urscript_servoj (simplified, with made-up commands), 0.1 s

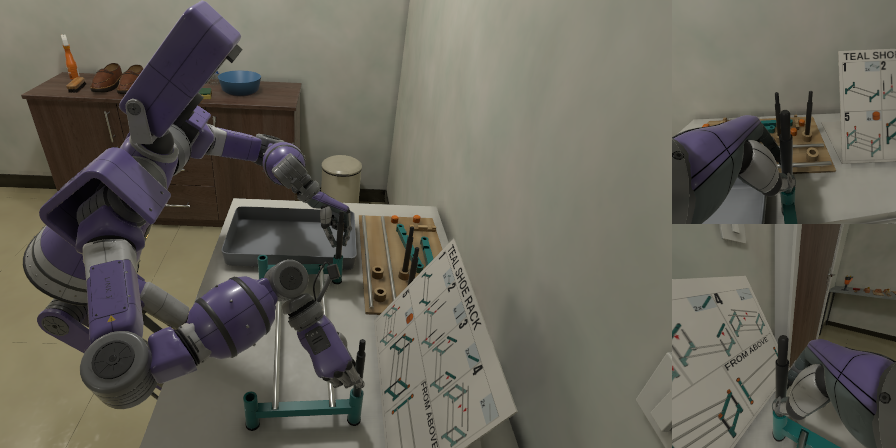R joints 69 66 -39 119 27 -92 122, 550 -374 134, 49 12 -86, 26 -96 2, 3, tips 15 35 125, 16 61 126, 7 45 63, -10 43 56. L joints 86 44 -63 128 32 -79 99, 513 46 134, 15 -49 -86, -96 -26 -2, 3, tips 15 -35 125, 15 -61 126, 7 -45 62, -10 -43 55. Torso joints 366. Base. Camera 488 -916 830, 1 83 -56, 100 1 4
right: servoj([1.2088, 1.1551, -0.6837, 2.0682, 0.4749, -1.6058, 2.1235])
right: rq_move(247)
right: set_thumb([0.015, 0.035, 0.125])
right: set_index([0.016, 0.061, 0.126])
right: set_middle([0.007, 0.045, 0.063])
right: set_ring([-0.010, 0.043, 0.056])
left: servoj([1.5035, 0.7651, -1.0924, 2.2402, 0.5546, -1.3749, 1.7361])
left: rq_move(246)
left: set_thumb([0.015, -0.035, 0.125])
left: set_index([0.015, -0.061, 0.126])
left: set_middle([0.007, -0.045, 0.062])
left: set_ring([-0.010, -0.043, 0.055])
set_torso([0.366])
set_base([0.000, 0.000, 0.0000])

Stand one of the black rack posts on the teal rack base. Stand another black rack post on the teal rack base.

right: servoj([1.2066, 1.1546, -0.6845, 2.0671, 0.4728, -1.6035, 2.1248])
right: rq_move(244)
right: set_thumb([0.015, 0.034, 0.125])
right: set_index([0.016, 0.062, 0.126])
right: set_ring([-0.010, 0.042, 0.056])
left: servoj([1.5023, 0.7651, -1.0929, 2.2395, 0.5533, -1.3735, 1.7359])
left: rq_move(244)
left: set_thumb([0.015, -0.034, 0.125])
left: set_index([0.015, -0.062, 0.126])
set_base([0.000, 0.000, 0.0001])
